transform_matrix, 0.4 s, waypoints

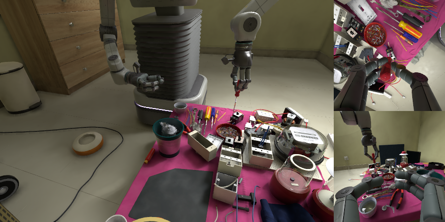R 439 89 445, 17 98 0, 98 -17 0, 21, tips 0 -20 129, 12 18 130, -12 19 130. L 374 410 437, 8 6 -99, -87 -48 -10, 4, tips 0 10 145, 12 -11 145, -12 -11 146. Camera 1080 348 750, -79 -29 -55, -32 95 -4
right matrix: 0.002 0.985 0.173 0.439 0.003 -0.173 0.985 0.089 1.000 -0.001 -0.003 0.445; gripper: 0.021; thumb: 0.000 -0.020 0.129; index: 0.012 0.018 0.130; middle: -0.012 0.019 0.130
left matrix: 0.485 -0.871 0.083 0.374 -0.874 -0.481 0.062 0.410 -0.014 -0.103 -0.995 0.437; gripper: 0.004; thumb: 0.000 0.010 0.145; index: 0.012 -0.011 0.145; middle: -0.012 -0.011 0.146

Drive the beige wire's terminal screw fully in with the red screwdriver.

right gripper: 0.022
left matrix: 0.786 -0.617 0.034 0.377 -0.618 -0.784 0.066 0.411 -0.014 -0.073 -0.997 0.434; gripper: 0.000; thumb: 0.000 -0.014 0.131; index: 0.012 0.009 0.136; middle: -0.012 0.011 0.135
